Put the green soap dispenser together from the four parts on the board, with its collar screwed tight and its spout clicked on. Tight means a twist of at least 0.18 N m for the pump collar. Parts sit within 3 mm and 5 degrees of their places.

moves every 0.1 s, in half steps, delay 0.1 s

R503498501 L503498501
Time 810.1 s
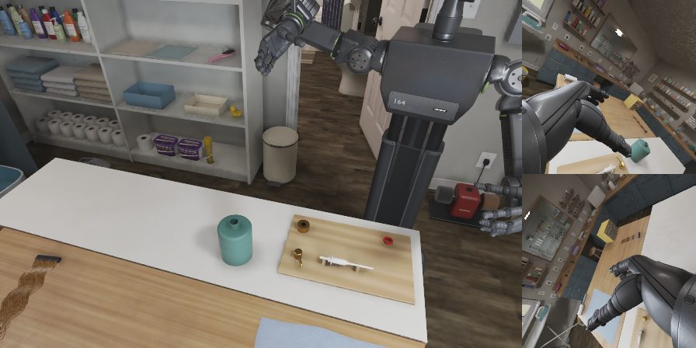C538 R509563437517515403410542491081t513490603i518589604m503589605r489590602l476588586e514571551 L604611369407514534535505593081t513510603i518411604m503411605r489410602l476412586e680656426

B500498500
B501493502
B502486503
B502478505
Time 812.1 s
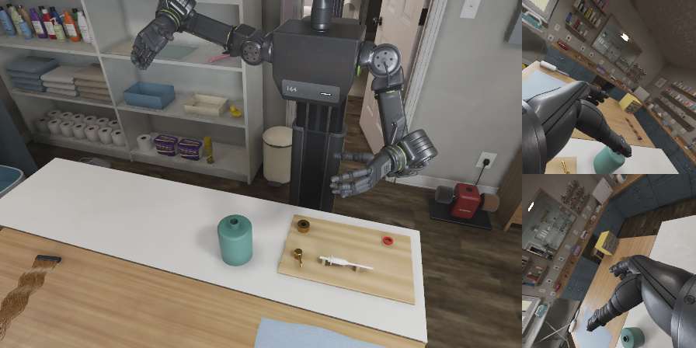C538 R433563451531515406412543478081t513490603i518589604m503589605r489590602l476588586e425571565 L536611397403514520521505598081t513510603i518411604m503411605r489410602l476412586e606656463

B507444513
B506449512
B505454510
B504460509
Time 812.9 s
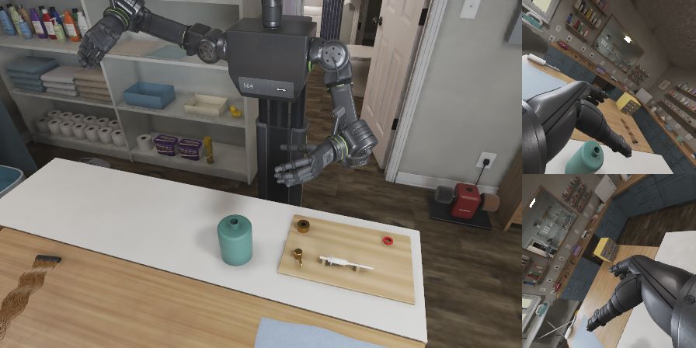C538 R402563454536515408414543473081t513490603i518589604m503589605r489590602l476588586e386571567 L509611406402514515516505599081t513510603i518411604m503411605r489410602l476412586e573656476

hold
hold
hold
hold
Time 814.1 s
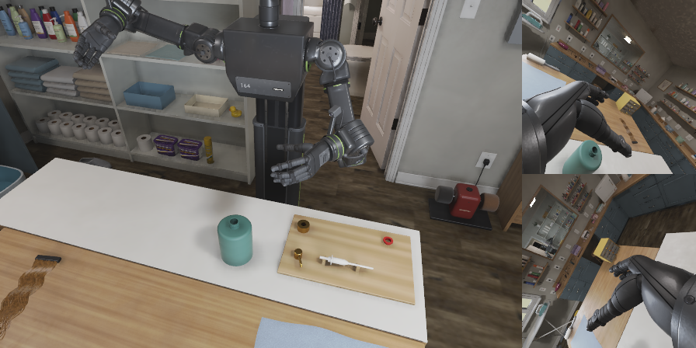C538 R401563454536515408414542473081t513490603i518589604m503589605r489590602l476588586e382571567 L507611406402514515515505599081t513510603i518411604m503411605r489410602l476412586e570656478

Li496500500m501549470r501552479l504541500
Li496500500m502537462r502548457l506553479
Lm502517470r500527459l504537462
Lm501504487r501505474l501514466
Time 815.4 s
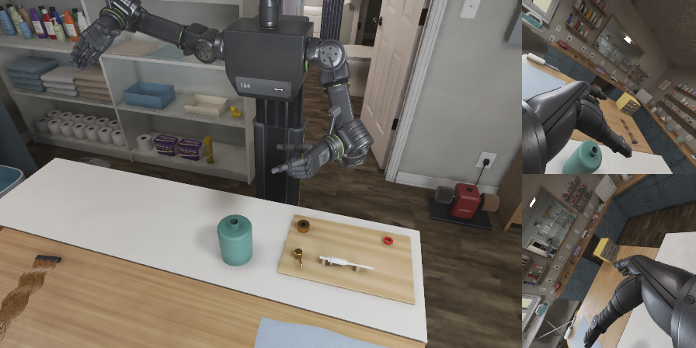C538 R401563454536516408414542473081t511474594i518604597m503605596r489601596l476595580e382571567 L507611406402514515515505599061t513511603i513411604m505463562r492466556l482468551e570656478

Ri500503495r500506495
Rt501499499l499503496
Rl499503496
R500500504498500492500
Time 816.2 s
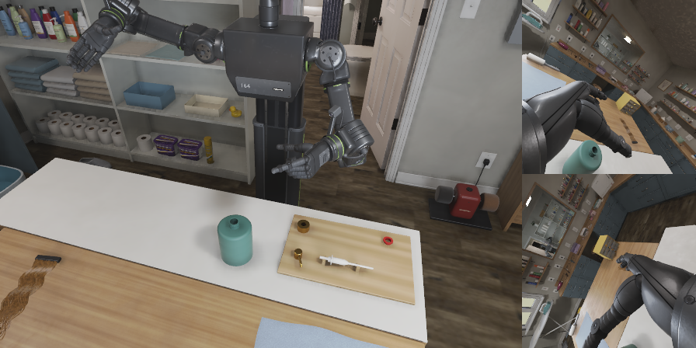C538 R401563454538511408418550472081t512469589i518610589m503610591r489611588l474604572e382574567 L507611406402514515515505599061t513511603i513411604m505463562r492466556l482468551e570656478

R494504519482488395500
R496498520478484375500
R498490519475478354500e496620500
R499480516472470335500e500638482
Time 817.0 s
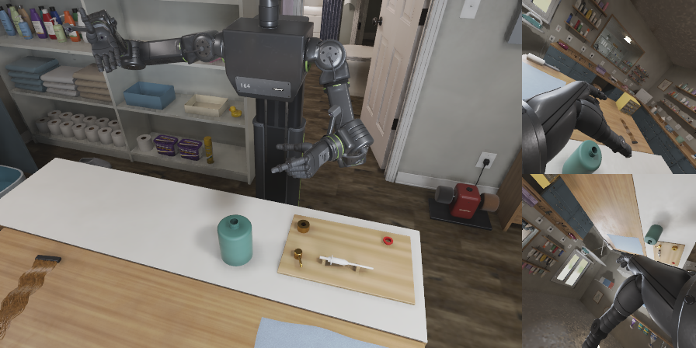C538 R398558459517439422542576450081t512469589i518610589m503610591r489611588l474604571e381609566 L507611406402514515515505599061t513511603i513411604m505463562r492466556l482468551e570656477

R481464467482400275500e566654354
R492474439489380274500e585638329
R522494400503360271500
R569534355526356273500
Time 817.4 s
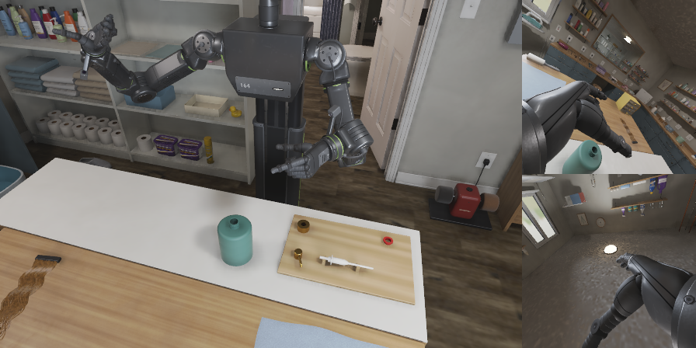C538 R393552455472439426596475485081t512469589i518610589m503610591r489611588l474604571e388632547 L507611406402514514515505599061t513511603i513411604m505463562r492466556l482468551e570656478

R611586331550368290500e613568359
R638634341569392314500e600554408
R649666373579418334500e583548448
R646690408583438343500e573544473
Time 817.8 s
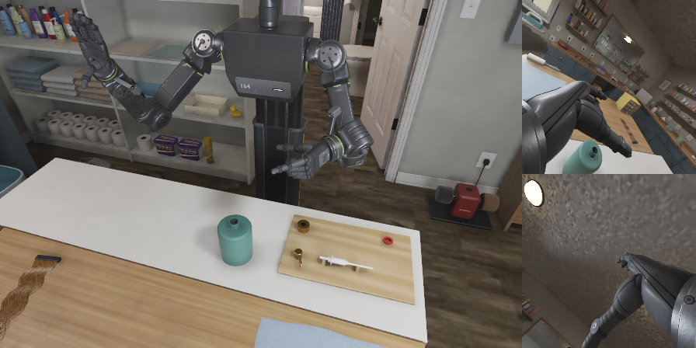C538 R405563430489485402510401514081t512469589i518610589m503610591r489611588l474605571e405645523 L507611406402514514515505599061t513511603i513411604m505463562r492466556l482468551e570656478

R647734427596450347500e573550490
R633764443603454371500e571552507
R615760461594450402500e563550523
R590726483575448431500e549542532
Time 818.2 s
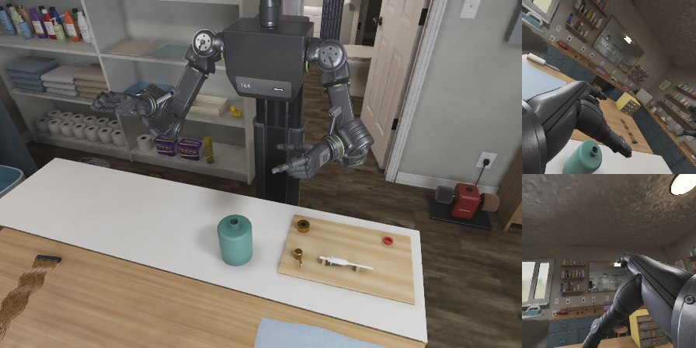C538 R428598416528527408438432461081t512469589i518610589m503610591r489611588l474605571e417653520 L508611406402514515515505599061t513511603i513411604m505463562r492466556l482468551e570656478

R572684500554450447500e542536535
R555650513538454455500e535530534
R545620518526460458500e532526533
R537598520518468460500e528522529
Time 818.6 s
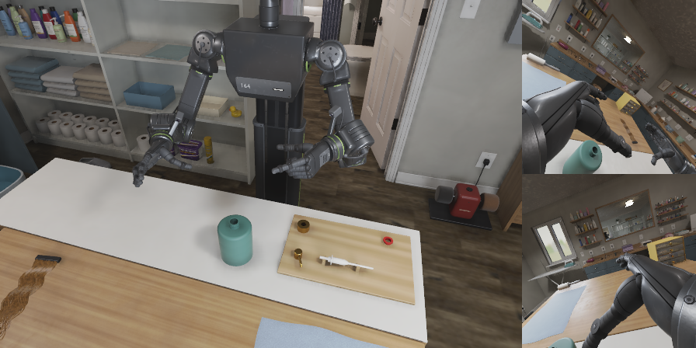C538 R442631415562540433437475427081t512469589i518610589m503610591r489611588l474605571e425660526 L508611406402514515515505599061t513511603i513411604m505463562r492466556l482468551e570656478

R529576522514476464500e524518526
R523560520509482469500e520514522
R515544517505486475500e517510516
R511530513504490480500
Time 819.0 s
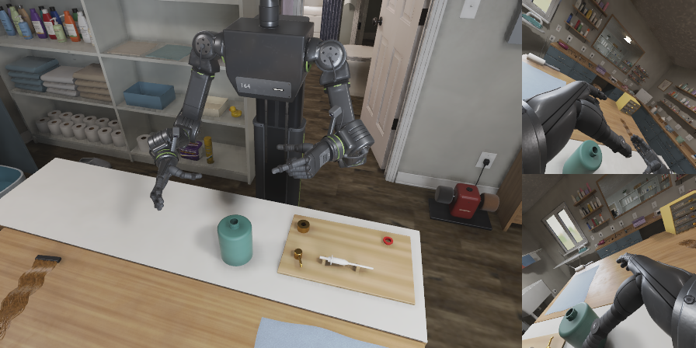C538 R448645418579530447446494416081t512469589i518610589m503610591r489611588l474605571e429663530 L508611406402514515515505599061t513511603i513411604m505463562r492466556l482468551e570656478

hold
hold
hold
hold
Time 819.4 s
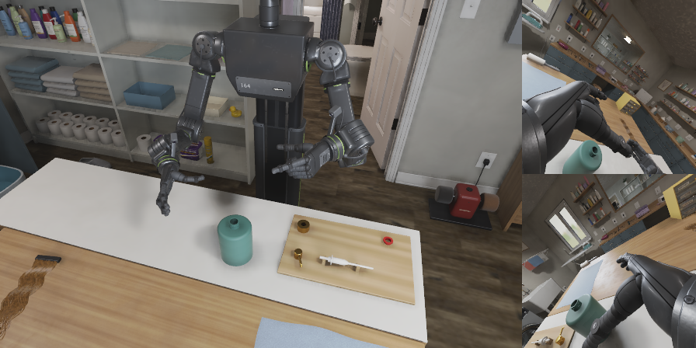C538 R450648419584524451449500414081t512469589i518610589m503610591r489611588l474605571e431664532 L508611406402514515515505599061t513511603i513411604m505463562r492466556l482468551e570656478

hold
hold
hold
R500498504
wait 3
R512512496 L519508506502496495500t500498500i500501500
R524530490 L542520508503490492500t500493501i500507501
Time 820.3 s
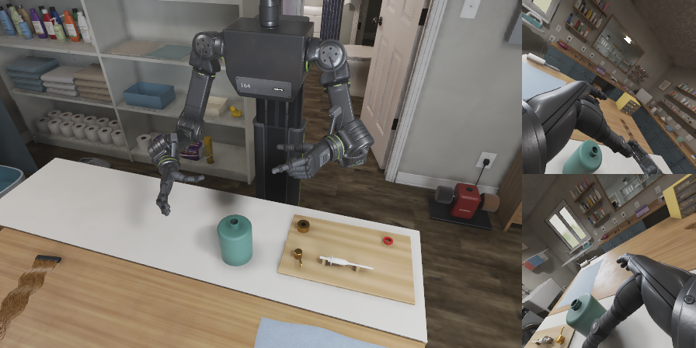C538 R450648419584524451449500414081t512469589i518610589m503610591r489611588l474605571e431664532 L508611406402514515515505599061t513511603i513411604m505463562r492466556l482468551e570656478

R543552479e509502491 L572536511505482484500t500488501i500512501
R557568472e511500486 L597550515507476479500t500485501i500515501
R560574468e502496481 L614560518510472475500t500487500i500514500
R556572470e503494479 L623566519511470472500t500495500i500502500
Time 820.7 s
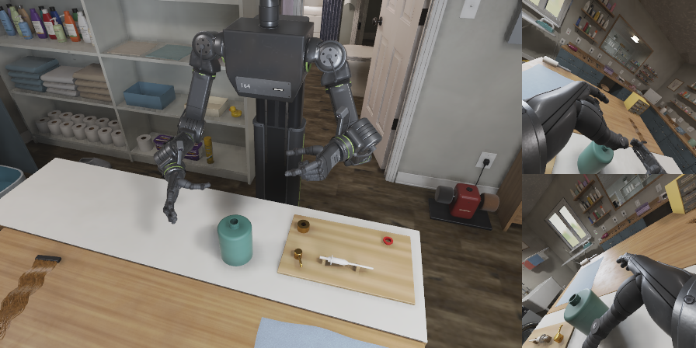C538 R455655417584524451449500414081t512469589i518610589m503610591r489611588l474605571e432664531 L517616407402520507508502600043t513499605i513423605m505463562r492466556l482468551e577657482

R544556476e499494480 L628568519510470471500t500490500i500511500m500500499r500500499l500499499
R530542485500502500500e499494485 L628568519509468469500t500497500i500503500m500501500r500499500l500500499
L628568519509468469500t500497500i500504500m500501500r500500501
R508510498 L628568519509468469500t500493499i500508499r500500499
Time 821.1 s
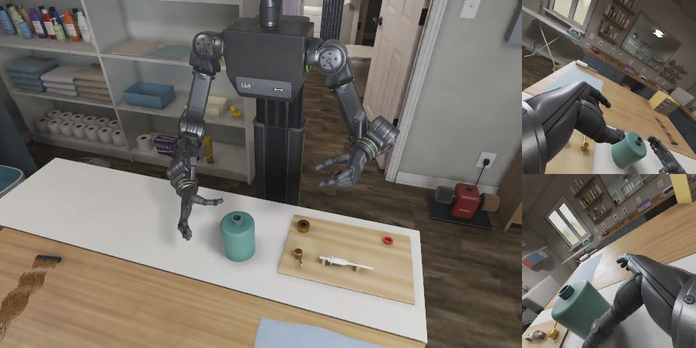C538 R463665412584524451449500414081t512469589i518610589m503610591r489611588l474605571e433663528 L536627409406535493491496600027t513489605i513434605m505463562r492466555l482467550e588658494

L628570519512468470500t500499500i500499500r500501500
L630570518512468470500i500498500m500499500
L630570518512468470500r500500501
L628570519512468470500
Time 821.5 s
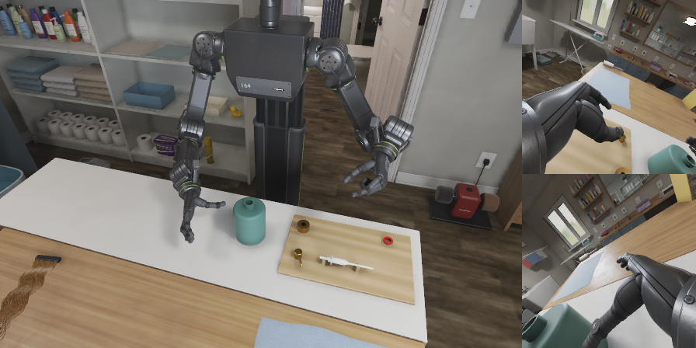C538 R464666412583524450449500414081t512469589i518610589m503610591r489611588l474605571e433663528 L557638411416550480473494596025t513486604i513435605m505464562r492467555l482468550e595657505

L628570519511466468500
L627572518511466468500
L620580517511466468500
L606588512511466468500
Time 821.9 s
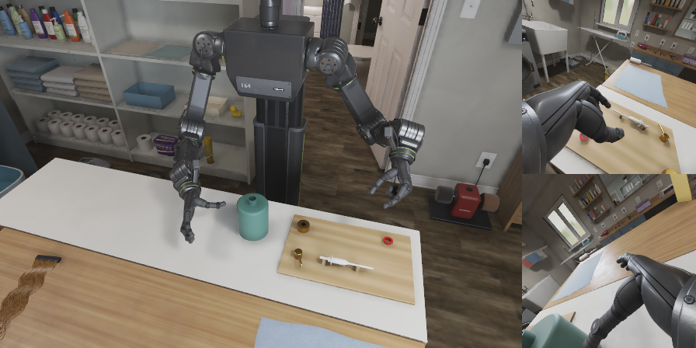C538 R464666412583524450449500414081t512469589i518610589m503610591r489611588l474605571e433663528 L577650413429564469456494590027t513488605i513434605m505463562r492466556l482468550e599656515

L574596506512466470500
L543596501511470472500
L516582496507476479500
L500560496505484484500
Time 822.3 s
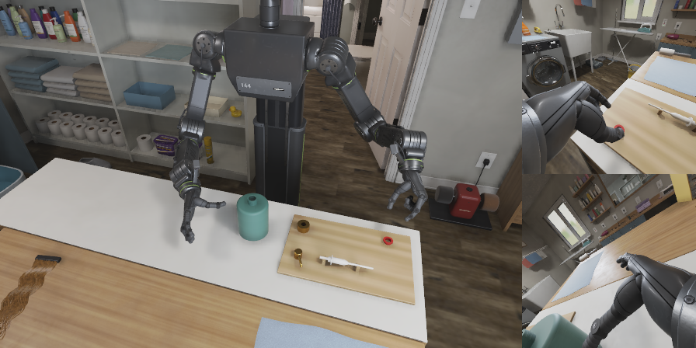C538 R464666412583524450449500414081t512469589i518610589m503610591r489611588l474605571e433663528 L591664414446575462440497580027t513488605i513433605m505463562r492466556l482468550e597658520

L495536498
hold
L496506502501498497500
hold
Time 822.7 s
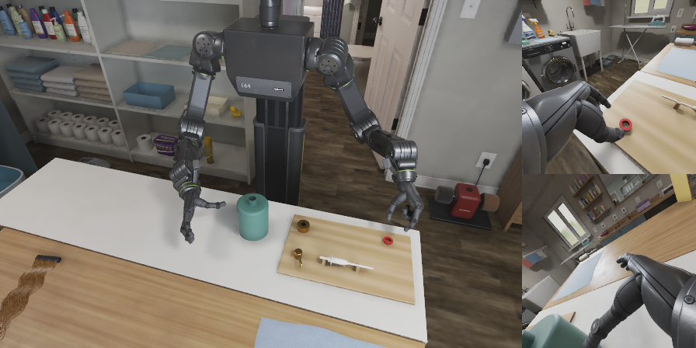C538 R464666411583524450449500414081t512469589i518610589m503610591r489611588l474605571e433663528 L592672413454580461435500576027t513488605i513433605m505463562r492466556l482468550e593660520

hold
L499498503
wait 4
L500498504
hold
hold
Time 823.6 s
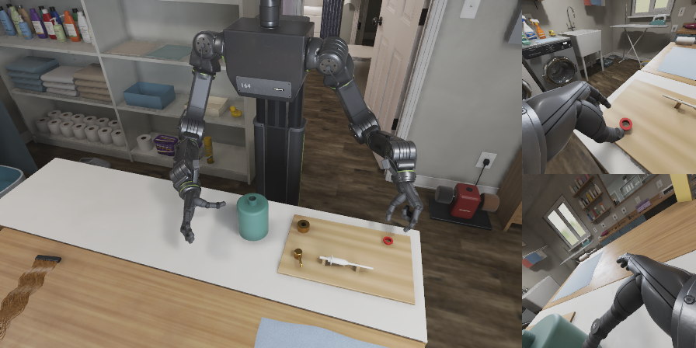C538 R464666412583524450449500414081t512469589i518610589m503610591r489611588l474605571e433663528 L592672413455580461435500576027t513488605i513433605m505463562r492466556l482468550e593660520

hold
hold
R512500514500498500500 L490514494
R523502529500494500500 L479528486
R544506549500490500500 L474542479
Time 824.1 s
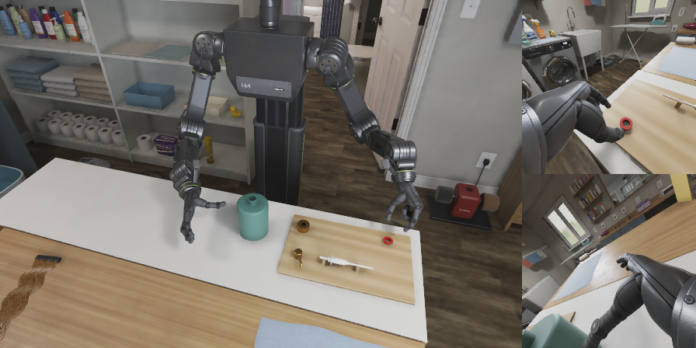C538 R464666412583524450449500414081t512469589i518610589m503610591r489611588l474605571e433663528 L592673413455580461435500576027t513488605i513433605m505463562r492466556l482468550e593660520

R559506565498486501500 L471544478
R574508577497484499500 L479538484
R582508576499484498500t500502502i500497502m500497502r500497503l501499501 L484530490
R583506550499488498500t500504503m500499501e525512528 L491522495
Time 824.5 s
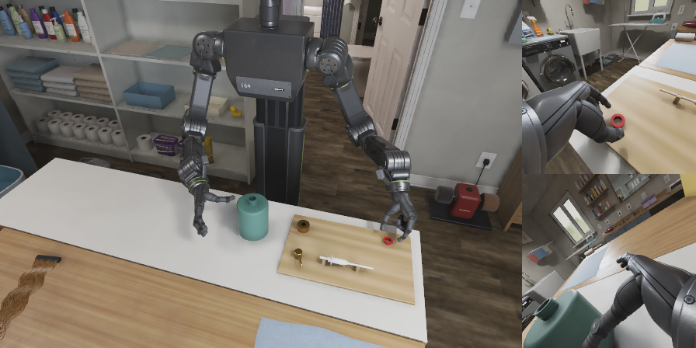C538 R472668420586525455454500411081t512469589i518610589m503610591r489611588l474605571e435666534 L588680409454580461435500576027t513488605i513434605m505463562r492466556l482468550e589662518

R580504521t500502502i500498502m500498502r500498502l501498503e527508500 L495520498
R567500496500496500500t500506505i500494505m500494505r500494504l501495505e528504484
R554500487t500509507i500490508m500489508r500494504l501495505
R540498487i500498501m500499500l501498502
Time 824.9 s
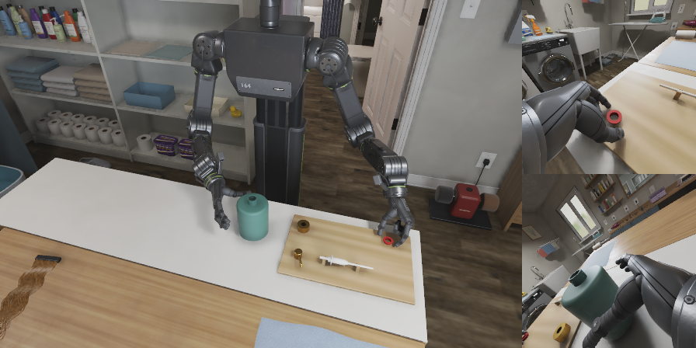C538 R485669426588524460458500409081t512472592i517607592m503607594r489608591l476601575e439667537 L587683408455580461435500576027t513488605i513434605m505463562r492466556l482468550e588663518

R530498489t500511505i500495502m500497500r500495503l500498502
Rt500497498i500496503m500496503r500496503l500497503
R510498497t500497498i500498502m500497503r500496503
Rt500497499i500498502m500497503
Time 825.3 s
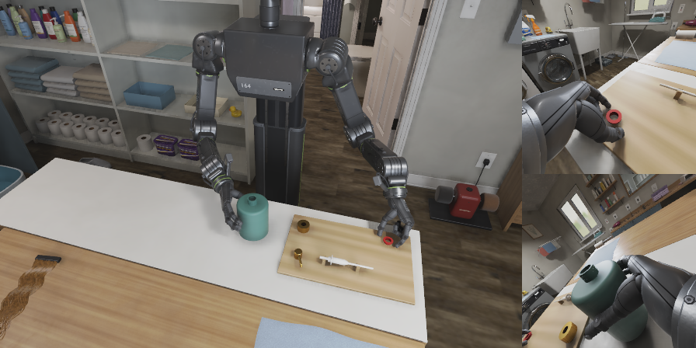C538 R490669424588524460459500409081t512482599i517599597m503601597r490601596l476597579e443668535 L587683408455580461435500576027t513488605i513433605m505463562r492466556l482468550e588663518

Rt500502501 Lt499501500
Rt500507503i500495502m500497501
Rt501518506i500489504m500494502
Rt500501501i500497502m500497502r500497502l500498502 Lt499497500i500503500
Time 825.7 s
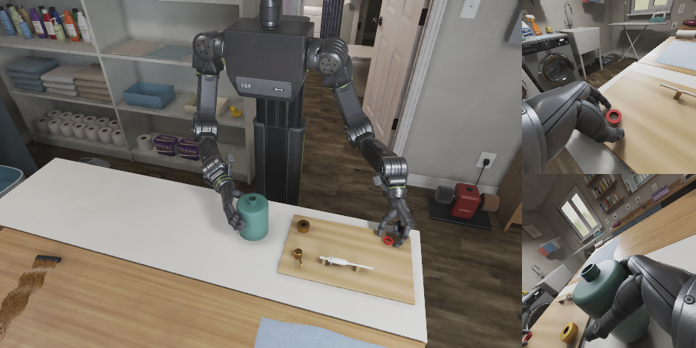C538 R491668423588524460459500409081t512481598i517597599m503598600r490598597l476595581e444668534 L587683408455580461435500576027t513488605i513433605m505463562r492466556l482468550e588663518

Rt500503503i500496504m500493505r500491505l500493505
R496500502t500502502i500506498m500491504r500488504l500489507 Lt500492499i501507499m500500499r500500498l500499499
Rt500506503m500489503r500488503l501489507 L498498501t500487498i501511498m500500497l501500498
Ri500499500m500499500r500496501l500497502 Lt500487498i501511498r500500497l501500498
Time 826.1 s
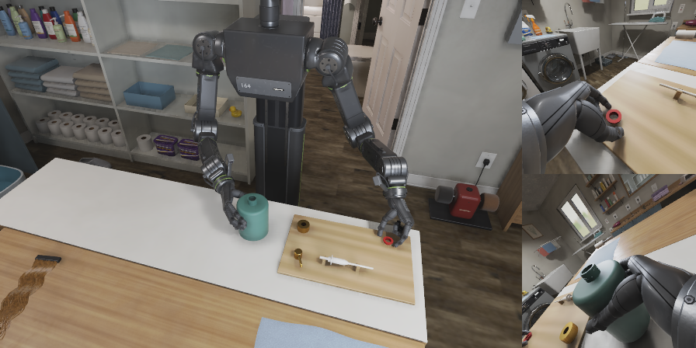C538 R491668423588524460459500409081t512488603i517594602m503590605r490591601l476589585e444668534 L587683408455580461435500576023t513485604i513437605m505463562r492466556l482467550e588663518

Rt500507502i500492504 Lt500490498i500509499m500500497l501500498
R499498503t500514503i500490504 Lt500496500i500505500m500500497r500500498l501500498
Ri500492503m500498500 Lt500499500i500502500r500500498l500500498
Ri500492503m500496501r500497501 Lm500500497r500500498
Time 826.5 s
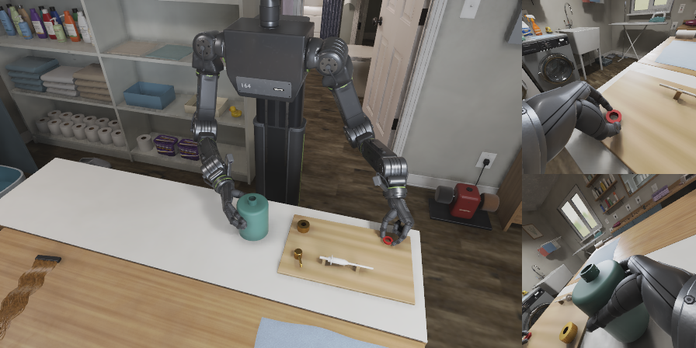C538 R491669423588524460459500409081t512490603i517593603m503590605r490589602l476585587e443668534 L587683408455580461435500576012t513478604i513443605m505463558r492466553l483467547e588663518

Rr500496501 Lt500496499i500504499l500499499
Lm500500499r500499499
Rr500497501
hold
